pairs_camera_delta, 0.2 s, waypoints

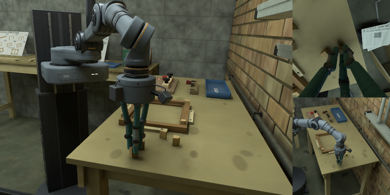R -31 136 630, -3 96 28, 14 28 -95, 15. Base. Camera 1208, 4 -96 -29

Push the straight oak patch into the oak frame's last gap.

position x=+1 y=-20 z=-5 grip=-15 | base forward=+0 left=+0 turn_left=+0.0
